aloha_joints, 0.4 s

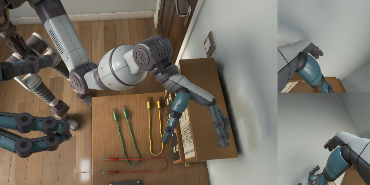R joints 97 54 -35 129 -125 82 -63, 601 -157 761, 58 74 -34, 81 -56 17, 119, tips 21 -14 152, 30 130 154, 6 130 155. L joints 63 -23 8 100 3 -76 56, 865 -31 553, 49 -82 -29, -86 -50 -2, 119, tips 21 14 152, 30 -130 154, 6 -130 154. Torso joints 546. Base. Camera 786 -183 1078, -19 31 -93, 83 55 2
[1.101, -0.408, 0.141, 1.740, 0.049, -1.331, 0.982, 1.00, 0.021, 0.014, 0.152, 0.030, -0.130, 0.154, 0.006, -0.130, 0.154, 1.686, 0.948, -0.612, 2.244, -2.190, 1.423, -1.099, 1.00, 0.021, -0.014, 0.152, 0.030, 0.130, 0.154, 0.006, 0.130, 0.155, 0.546, 0.000, 0.000, 0.000]

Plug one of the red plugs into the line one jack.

[1.101, -0.408, 0.141, 1.739, 0.049, -1.330, 0.982, 1.00, 0.021, 0.013, 0.152, 0.030, -0.130, 0.154, 0.006, -0.130, 0.154, 1.685, 0.947, -0.612, 2.243, -2.191, 1.422, -1.099, 1.00, 0.021, -0.014, 0.152, 0.030, 0.130, 0.154, 0.006, 0.130, 0.155, 0.546, 0.008, -0.068, 0.101]
